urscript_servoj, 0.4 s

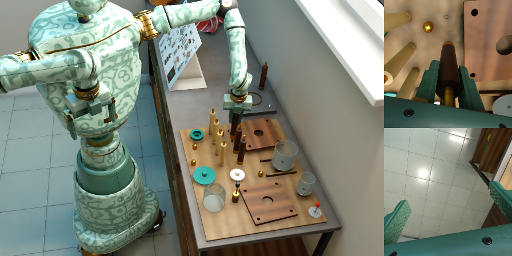R joints 133 37 -102 96 -101 122 -164, 431 -181 489, 0 0 -100, 0 100 0, 110. L joints -52 116 18 104 110 -54 2, 387 443 133, 1 0 -100, 65 76 1, 25. Torso joints 399. Base. Camera 1249 -489 1314, -55 45 -70, 61 79 3
servoj([2.3179, 0.6497, -1.7777, 1.6834, -1.7659, 2.1336, -2.8601]) # right
rq_move(0) # right
servoj([-0.9092, 2.0246, 0.3091, 1.8154, 1.9233, -0.9452, 0.0435]) # left
rq_move(196) # left
set_torso([0.399])
set_base([0.000, 0.000, 0.0000])

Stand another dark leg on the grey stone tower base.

servoj([-0.5428, 1.8532, 0.0687, 1.8966, 1.9213, -1.1133, 0.2863]) # left
rq_move(222) # left
set_base([0.000, 0.000, -0.0001])
